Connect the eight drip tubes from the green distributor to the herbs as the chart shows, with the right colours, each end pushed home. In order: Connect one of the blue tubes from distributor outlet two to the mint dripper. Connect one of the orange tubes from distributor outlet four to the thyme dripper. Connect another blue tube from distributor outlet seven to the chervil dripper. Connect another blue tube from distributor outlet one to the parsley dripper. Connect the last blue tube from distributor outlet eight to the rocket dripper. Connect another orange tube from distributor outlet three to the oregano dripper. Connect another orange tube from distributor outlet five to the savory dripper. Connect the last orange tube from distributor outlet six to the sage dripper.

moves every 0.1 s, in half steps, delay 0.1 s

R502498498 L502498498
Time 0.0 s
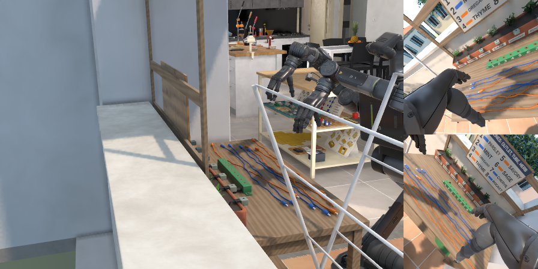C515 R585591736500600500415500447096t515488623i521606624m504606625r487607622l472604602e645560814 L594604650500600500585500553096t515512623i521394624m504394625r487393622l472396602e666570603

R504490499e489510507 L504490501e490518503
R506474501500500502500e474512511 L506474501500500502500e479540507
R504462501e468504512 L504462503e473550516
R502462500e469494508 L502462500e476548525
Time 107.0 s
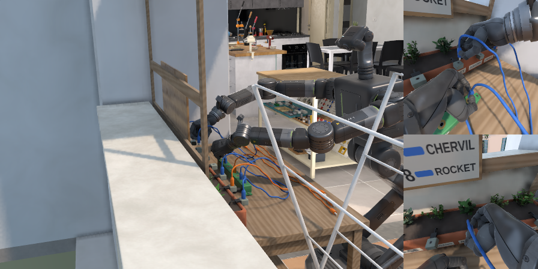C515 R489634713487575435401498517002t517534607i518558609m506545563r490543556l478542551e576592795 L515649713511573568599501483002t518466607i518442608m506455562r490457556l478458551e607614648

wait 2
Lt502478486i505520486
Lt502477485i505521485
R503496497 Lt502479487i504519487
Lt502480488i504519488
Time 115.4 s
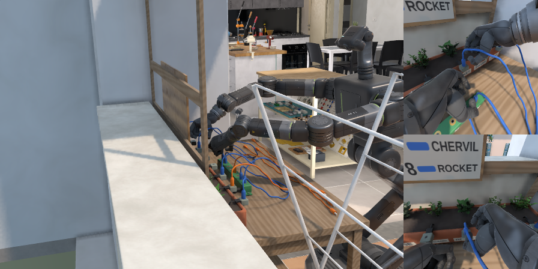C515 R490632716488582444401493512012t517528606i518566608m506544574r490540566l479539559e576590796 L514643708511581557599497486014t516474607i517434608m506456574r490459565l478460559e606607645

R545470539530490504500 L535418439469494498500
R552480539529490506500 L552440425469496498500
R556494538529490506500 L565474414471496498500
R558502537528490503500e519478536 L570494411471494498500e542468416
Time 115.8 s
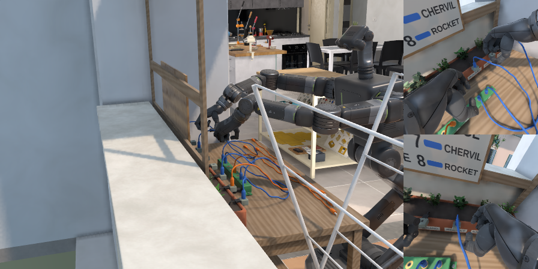C515 R499627725487591461401487503012t517528606i518566608m506544574r490540566l479539559e579582804 L522628694509592539599493492012t517472607i517434608m506456574r490459566l478460559e608593634

R560508537528490503500 L574506410471494498500e544472421
R558510537528490503500 L575508415472496497500e549476428
R558510537530490504500 L576510413472496497500e549480435
R559510535530490504500 L573510414472494497500
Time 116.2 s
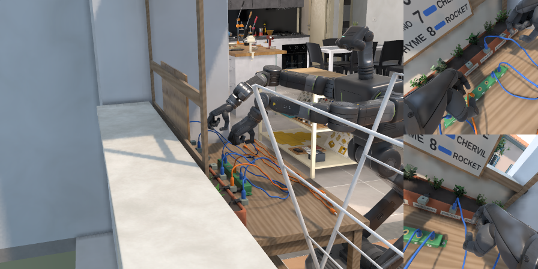C515 R510629734486597479401485493012t517528606i518566608m506544574r490540566l479539559e584578812 L536630676509597521600492498012t517472607i517434608m506456574r490459566l478460559e618587617

R559510535530490504500 L574508412469494498500
R559512535528492503500 L576510413469496498500
R559512535528492503500 L573510414472496497500
R559512535530490504500 L573510414472494497500e555484457
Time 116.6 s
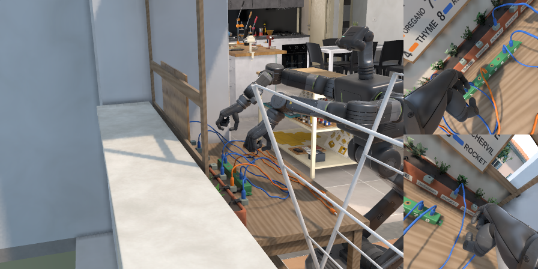C515 R522632742484599498403484484012t517528606i518566608m506544574r490540566l479539559e588577818 L551632657509600500600491504012t517472607i517434608m506456574r490459566l478460559e629583605

R557510534530490504500 L573510414472494497500
R557510534528490503500e514490518 L573508414469494498500
R559514535528490503500e514494518 L574510412470494496500
R559514535529490506500e515494512 L571508414472494497500
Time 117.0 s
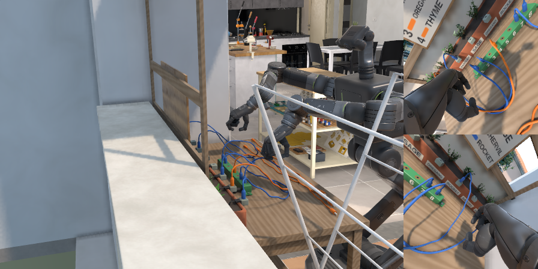C515 R534634749480597516405485474012t517528606i518566608m506544574r490540566l479539559e591576822 L566634639510598481599492510012t517472607i517434608m506456574r490459566l478460559e641581596

R557518534529492506500 L573510414472494497500
R555522534530492504500 L573512416469494498500
R553526533528492503500 L571514416469494498500
R551534533528490503500 L570522418471496498500
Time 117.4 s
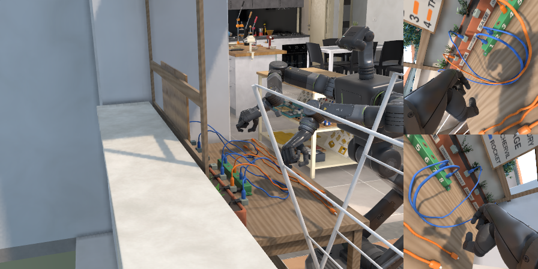C515 R545638757475590534407487465012t517528606i518566608m506544574r490540566l479539559e593575825 L581636620513592462598493516012t517472607i517434608m506456574r490459566l478460559e655582589

R547542532528490503500 L568534419471494498500e565518481
R542544528530490504500 L565544422471494498500e560518485
R539548525530492504500e484532491 L559554427469494498500
R537552525529492506500e481538487 L556562430470494496500
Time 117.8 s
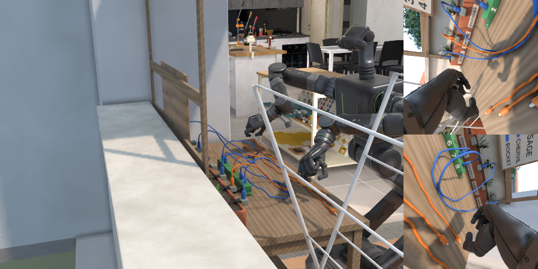C515 R554646764469581550410493456012t517528606i518566608m506544574r490540566l479539559e593578825 L594643603516582445598496521012t517472607i517434608m506456574r490459566l478460559e668586585

R530546521528492505500e482540483 L546558446471494498500
R523536515526490505500e484536483 L536548458473494499500
R516528511520494503500e487532488 L524536471480496499500
R510518509512496501500e492518490 L515522481488498499500
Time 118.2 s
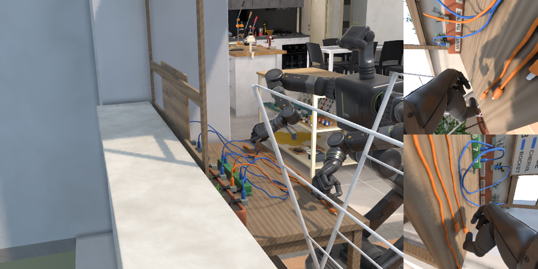C515 R559655768463569562414498450012t517528606i518566608m506544574r490540566l479539559e589586822 L603654592519570431597499526012t517472607i517434608m506456574r490459566l478460559e674591584

L509508490
hold
R502498501 L502498501
hold
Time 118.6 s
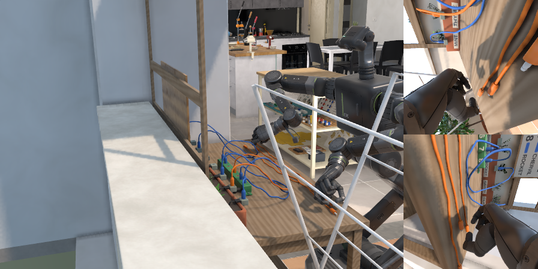C515 R560656769462567564414500449012t517528606i518566608m506544574r490540566l479539559e588589821 L605656589520567429596500526012t517472607i517434608m506456574r490459566l478460559e675592584

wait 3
R499500502 L500498500
hold
L500498500
hold
hold
R498512501500516500500 L502510499498508501500
R494524500500530500500 L505524497496514501500
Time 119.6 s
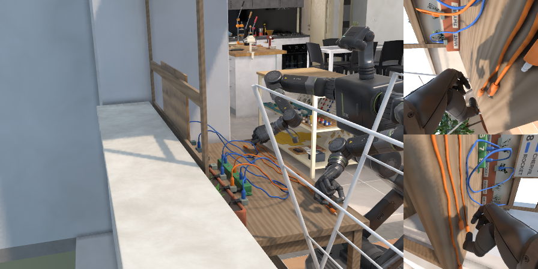C515 R560657769462567564414500450012t517528606i518566608m506544574r490540566l479539559e588589821 L604657589519567429597500526012t517472607i517434608m506456574r490459566l478460559e675592584

R495528496498528499500 L505530497496512499500
R499522498498516499500 L500524500
R503514503500506500500 L487514501
R505506504 L475506499
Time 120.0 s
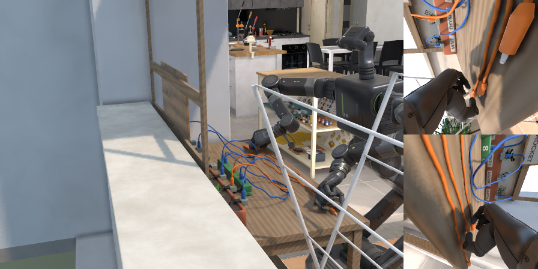C515 R559662769474567569407500465012t517528606i518566608m506544574r490540566l479539559e584593815 L604662589515566426598500519012t517472607i517434608m506456574r490459566l478460559e676594584

R507502504 L469500500
R508502502 L471500498
R505506504 L480504499
R504510501 L492510500
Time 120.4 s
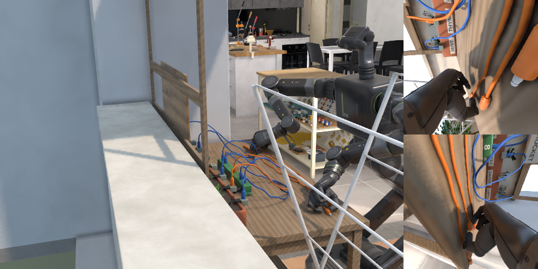C515 R560663769474567569407500464012t517528606i518566608m506544574r490540566l479539559e584594814 L598663588515566426598500520012t517472607i517434608m506456574r490459566l478460559e671594584

R502508501
L502502501
Lt501499499i501502499
Rt501503500i500497500 Lt501495498i501506498m500500498r500500499l501500499
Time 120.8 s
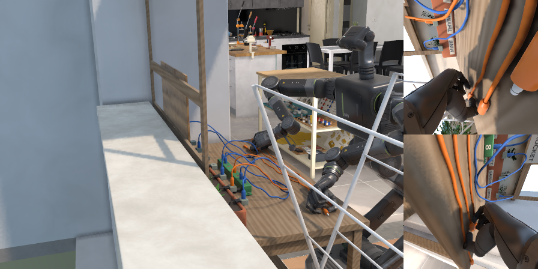C515 R560664769473567569407500465012t517528606i517566608m506544574r490540566l479539559e584595814 L598664588515566426598500520012t517472606i517434608m506456574r490459566l478460559e669595585

Rt501505500i501495500 Lt502488496i502512495m500500497r500500497l501500498
Lt502482492i503518491m500500497l501500497
Ri501495500 L501500502500500500500t502482491i503517491m500500497r500500497
Ri501495500 Lt502482491m500500497r500500497l500500498
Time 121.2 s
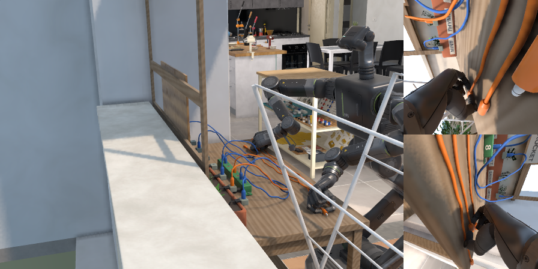C515 R560664769473567569407499464007t517531606i518563608m506544574r490540566l479539559e584595814 L597664588514566426598501520002t518465604i521440606m506456571r490460563l479460557e669595585

Rt501502500i501495500 Li500518489m500500497l500500498
Rt501502500i501495500 Lt503481489i502520488m500500497r500500497l500500498
Rt500503500i500495500 Lm500500497l500499498
R503504503t501503498i501496498 Lt503481488m500500497r500499497l500499498
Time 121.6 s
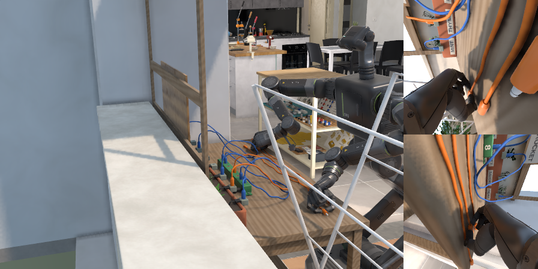C515 R560664769473567569407499464003t517533607i519559608m506544574r490540566l479539559e584595814 L597664588514566426598501520001t518464606i519440607m506456567r491460559l479460554e669595585

Rt502512493i502488493m500500497r500500497l500500498 L502502499
Rt503520488i504481487 Lm500499498r499499498l500499498
Rt503522486i505479486m500500497r500500497l500500497
Rm500500497r500500497
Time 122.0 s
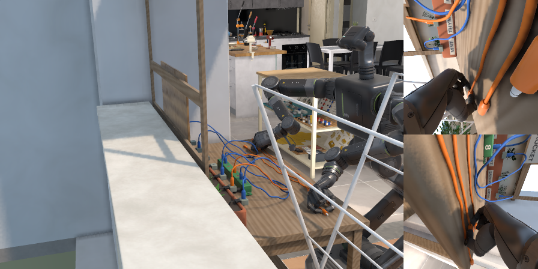C515 R560664769473567569407499464002t517534606i518558608m506544572r490540564l479539557e584595814 L597664588514566426598501519002t518464606i518440607m506456564r490459557l478459552e669595585

R502498499m500500497r500500497l501501498 L502496501i504520486r500498499
R505490497m500500497r500500497l501501498 L501490504
R506482493t504523485i505478485m500500497r500500497l500501498 L500482508
R504478493t503519488i504481488m500500497l500500498e496484493 L501476513t501485490i503516489m500500499
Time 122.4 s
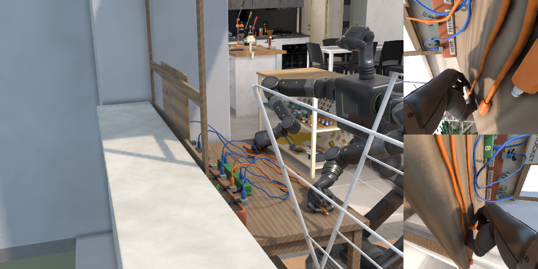C515 R561663769474567569407500464002t517534607i518558608m507544568r490540560l479540554e584595814 L597663589515566426598500520002t519464606i519440608m506455563r490457556l478458551e669595585

R504484495t502515491i503485491m500500497r500501497l500500498 L502482509t500489493i502512492m500499498r500499499l500499499
R502492499t501511494i502489494m500500497l500501498 L501490504t500493496i502509495
Rm500500497r500501498 Li502509495
Rm500501498r499501499l500501499 Lm500500501
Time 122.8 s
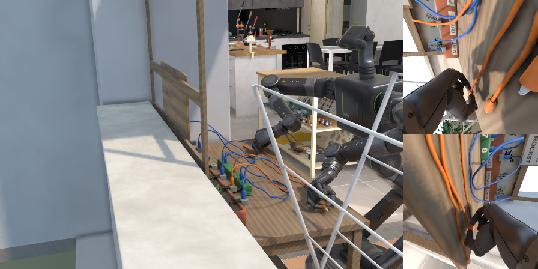C515 R561661768474567569407500464002t517534607i519558608m507544564r490541557l479541552e583593813 L597661590515566426598500520002t519465606i519441607m506454561r490456555l478457550e669594585

Lt500490495i501511494r500501500
hold
R494502498500502500500r500502499
R481508495500504500500
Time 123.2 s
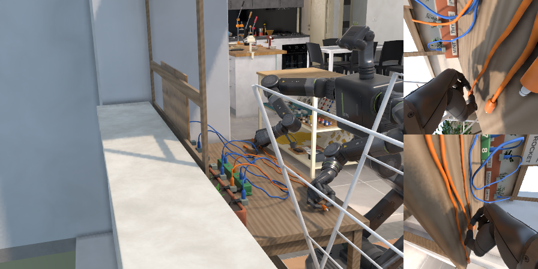C515 R561661768474567569407500465002t517534607i518558608m507545562r490542556l478542551e583593813 L597661590515566426598500520002t518465606i518441608m506454562r490457555l478457550e669594585

R477514494500504500500
R486512496
R498508501t501506497i501494497
R501502502t501500500i500499500
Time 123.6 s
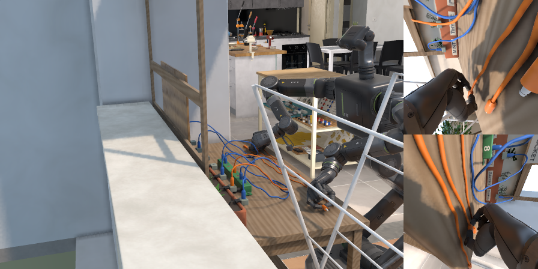C515 R557663766475567570406500467002t517534607i518558609m507545562r490543556l478542551e582594811 L597661590515566426598500520002t518465606i518441608m506454562r490457555l478457550e669594585

Rt500499500i500501500
Rt500498500i500502500
Rt500498500i500503500
Rt500497500i500503500
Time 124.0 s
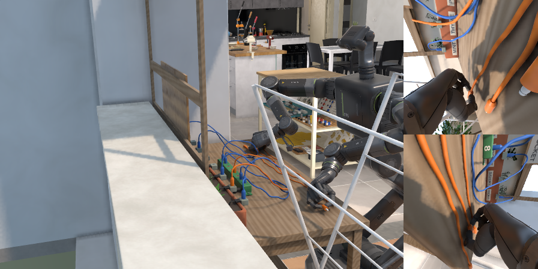C515 R558664767475567570406500466005t518532607i518559609m507545562r490543556l478542551e582594811 L597661590515566426598500520002t518465606i518441608m506454562r490457555l478457550e669594585

Ri499505500m500499502r500499502l500499501
Rt500500499i499504499m500499506r500498505l500498504
R501500502i500502499m500500507r500499504l501497504
R501504504i500499499m500500506r500497504l501499505
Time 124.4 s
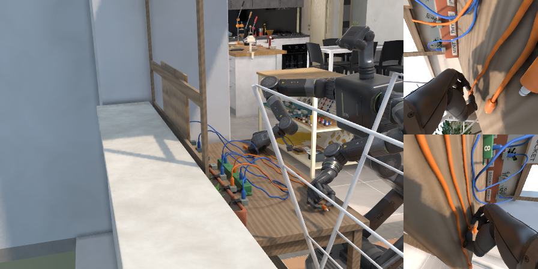C515 R557664767475567570406500466009t518530607i517564608m507544567r490542559l478540554e582594811 L597661590515566426598500520002t518465606i518441608m506454562r490457555l478457550e669594585

R500506506t500505500i501495500m500500507r500499506l501499505
Rl500500504
R501502504i500495500
Ri500495500
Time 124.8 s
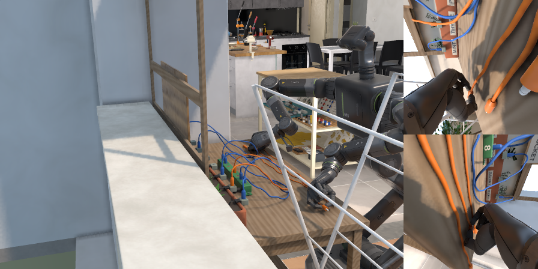C515 R557664767475567570406499466004t517534607i518562608m507544574r490540565l479539559e582595811 L597661590515566426598500520002t518465606i518441608m506454562r490457555l478457550e669594585

Ri501494500
Rt501501498i501495497m500500499
Rt502511493i503486492m500500497r500500498l501500498
Rt503520487i505480486r500500497
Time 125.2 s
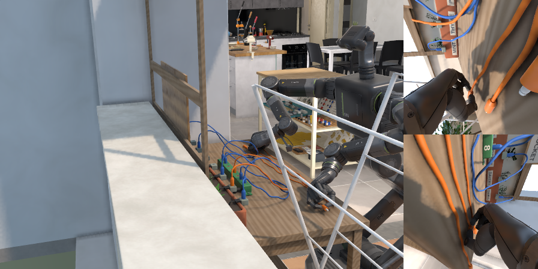C515 R557664767475567570406499466002t518534606i518559608m507544574r490541566l478539560e582595811 L597661590515566426598500520002t518465606i518441608m506454562r490457555l478457550e669594585

R506500502t503521487i505479486m500500497r500500497l501500497
R506494500i504479485m500500497r500500497
R505486495t502521486i505478485m500500497r500500497l501500497 Lt499491496r499500501l500501501
R504480493t502522486m500500497r500500497
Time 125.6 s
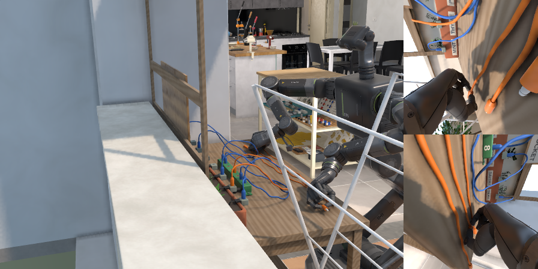C515 R557663767475567570406500467001t519535606i518559608m507544570r490541562l479539556e582594811 L597661590515566426598500520002t518465606i518441608m506454562r490457555l478457550e669594585

R505480491t502518489i504481488m500500497r500500497l500500498
Rt501514492i503485491m500500497r500501497l500500498
Rt500510494i502489493m500500497l500501498
Rm500500497r500501498l500501498
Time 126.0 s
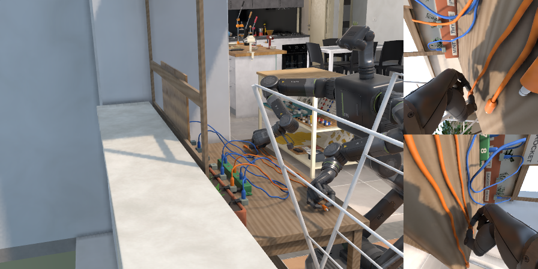C515 R558661765475567570406500467001t518535607i518558609m507544566r490541558l479539553e582593810 L597661590515566426598500520002t517465606i518441608m506454562r489457556l478458551e669594585

hold
Rm500501498r499501499l500501499
R502494501 L501496502
R507482498 L504484507
R510466494 L504468516502500501500
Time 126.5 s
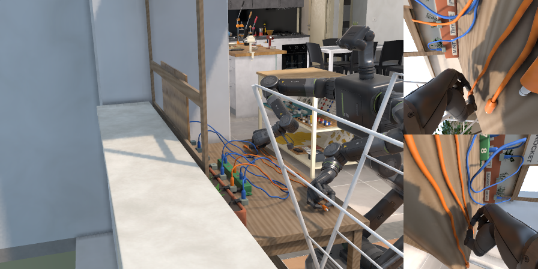C515 R558660765475567570406500466002t518534606i518558609m507545563r490542556l478541551e582593810 L597661590515566426598500520002t517465606i518441608m506454562r489457556l478458551e669594585

R515450490494502500500e500472500 L506448522508502500500
R521434485486504498500 L509434527515502500500
R526416480476506498500 L511418534525504501500e538470496
R525404476468506495500 L509408544531506500500e540468496
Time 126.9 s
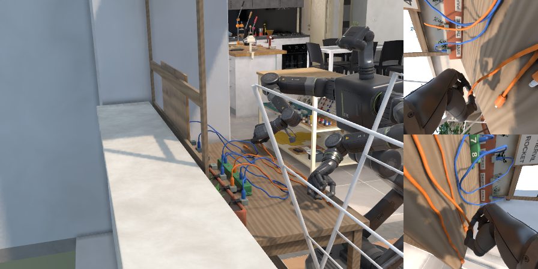C515 R561651763476570567405499467002t518534606i518558609m507545562r490542556l478541551e582589811 L598652594514570430598499519002t517465606i518441608m506454562r489457556l478458551e673591584

R519402470466506495500t501512494i502488493r500501499l500501500 L500408554535506501500t501489495i503512493e525472499
R507408460466508495500t501514492i503486491 L487418563535506501500t501487493i503514491l501500500e500470500
R483424448466508495500t501511494i502489493l500501499 L468436570535506499500t501489495i501512493
R460438435466508497500t501512494i502488493 L450450576535506499500t502487494i500514491
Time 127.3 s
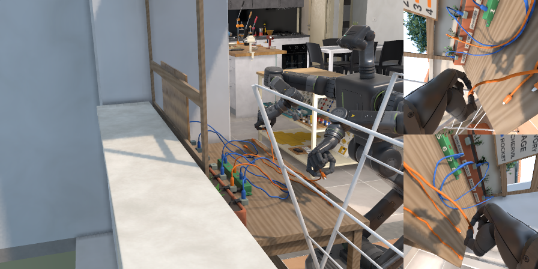C515 R565633756481584550404495473002t518534606i518558609m507545562r490543556l478542551e586580816 L598635605511584447599496514002t517465606i521441608m506454562r489457556l478458551e678585584

R443462428466506497500t501511495i502489494 L440470577535506499500t503485492i502516489
R433480426466506497500t501511494e485500473 L435482580537506502500t502490495i501512492r500499499l500500499
R428490429464506494500t501512494i502488493e485506471 L433490579537506502500t502491496i500511493
R426490428464508496500t501514492i503486491e483510471 L431488579537506502500t502491495
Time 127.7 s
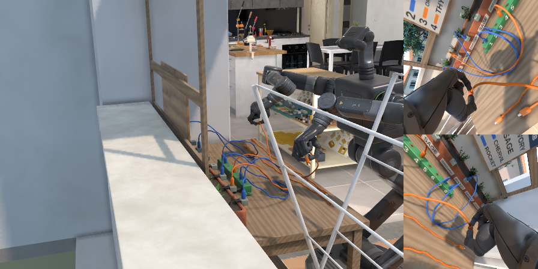C515 R554625741486594530403492479002t518534607i518558609m507545562r490543555l478542550e583578811 L587628621509595469599493508002t516465606i519441608m506454562r489457556l478458551e666580586

R426494428466508497500t502516490i504484489e480518466 L433492577535506501500t502487493i503513491
R426492428465506499500t502518489i504482488e481516462 L431490577535506501500t502485492i503514490
R426492428465506499500t503520487i505480486 L430490576535506501500t502483490i503516489l501500501
R426494428463508498500t503522485i505479484 L427494571537506502500t503481488i504518487
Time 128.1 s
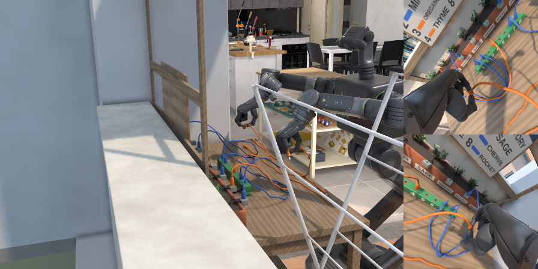C515 R539623725490599507401491486002t518535606i518558609m507545562r490543555l478542550e580581804 L572627638508599493600492502002t517465606i519441608m506454562r490456555l478458550e653579590

R426494428463508498500 L422498566536506504500t503479487i503520485
R426494430465506499500 L416502556534506503500t503478486
R423496431465506499500e485522450 L410506548535506501500
R421498433466508497500e486520446 L408512541537506502500e439532541
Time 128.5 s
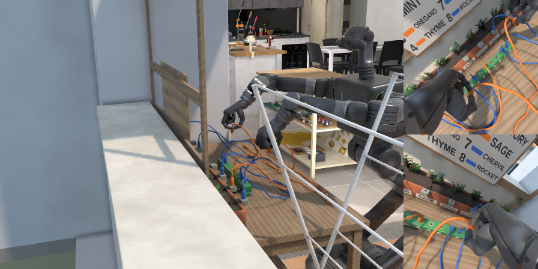C515 R524622709493598482401491493002t519535607i518558609m507545562r490543555l478542550e576585795 L556627653508598518600493495002t517465607i519441608m506454562r490456555l478458551e641582596

R420500435466508497500e487524441 L406522532536506504500
R422504437465508499500e490530439 L412534526534506503500
R423518440465508499500e493538436 L426556521534506503500
R430532446465508499500e496542439 L444572516534506503500
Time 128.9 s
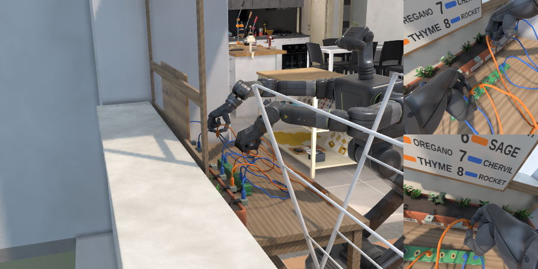C515 R508621694494591459400494500002t519535607i518558609m507545562r490543555l478542550e573590783 L536631661509590542599495489002t517465607i519441608m506454562r490456556l478458551e628591605

R452548464465508499500 L469578506535506501500
R478554484467508499500 L491568502533504501500
R493546496475506499500 L502548501524504502500
R500532500484502500500t501520487i504480486 L503530503516502502500
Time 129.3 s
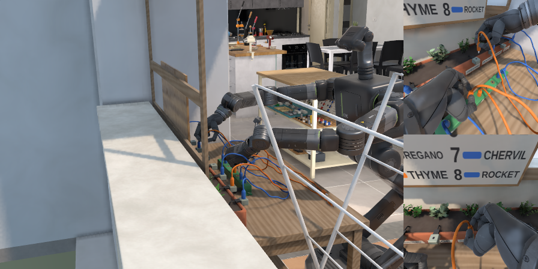C515 R497629685493579439400497507002t519535607i518558609m507545562r490543555l478542550e573599776 L528645664511578562599499484002t517465607i519441608m506454562r490456556l478458551e624607612

R501514502t501516490i504484489m500501499r500501499 Lt503480487i504519486
R503506503t500512494i502488493 L504504501t502484491i503515490l500500499
Rt500511494i502489493 Lt502489494i502512493m500500499r500500499l500499499
Lt501490495i502510494
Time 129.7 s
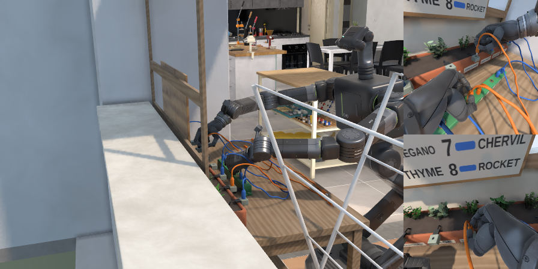C515 R496633684493575434400498508002t519535607i518558609m507546562r490544555l478542550e574603777 L528649664511573567599501483002t517465607i518441608m506454562r490456555l478458551e624612613

Rm500499501r500500501
L502498501m500500501r500500501l501501501
hold
hold
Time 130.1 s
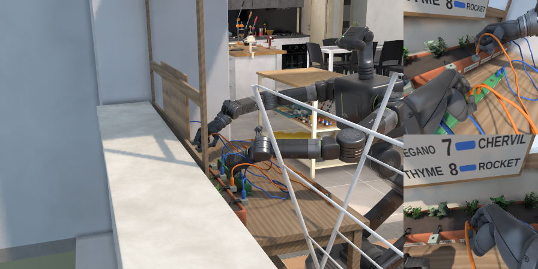C515 R496633684493575434400498508002t518534607i518558609m507545562r490543556l478542550e574603777 L529649664511573567599501483003t518465607i518441608m506454562r490456555l478458550e624612613

R502498501498502499500 L501498502504500501500
R501498498495502496500 L501500502508500502500
R501502498 L501504502
R500506500 L501506502
